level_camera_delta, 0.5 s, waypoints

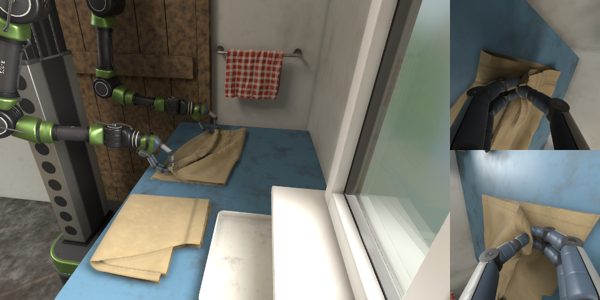R -198 560 887, 67 73 -9, -74 67 -8, 0, tips 0 0 143, 12 17 145, -12 15 146. L -38 560 1248, 68 73 5, 73 -68 6, 0, tips 0 -3 141, 12 -16 144, -12 -14 146. Base. Camera 597, 1 48 88, 100 -2 0

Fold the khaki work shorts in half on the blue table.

R493499498t500524482i500479491m500475488 L487500505t500479485i500519492m500525488
